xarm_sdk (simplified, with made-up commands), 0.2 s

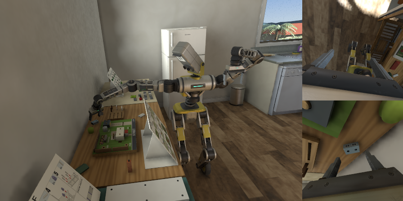R 23 -848 845, -34 -34 -88, 71 -71 0, 75. L 289 181 1138, 0 0 -100, 0 -100 0, 110. Base. Camera 1419 -493 1540, -92 8 -39, 11 99 -5
right.set_servo_cartesian([23.2, -847.6, 844.6, 180.0, 28.4, 44.9])
right.set_gripper_position(583)
left.set_servo_cartesian([289.4, 181.5, 1138.1, 179.9, -0.1, 0.0])
left.set_gripper_position(850)
base.move(0.0, 0.0, 0.0)

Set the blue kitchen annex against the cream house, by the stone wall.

right.set_servo_cartesian([15.8, -857.6, 829.5, 180.1, 29.4, 43.7])
left.set_servo_cartesian([289.4, 181.5, 1138.1, 180.0, 0.0, 0.1])
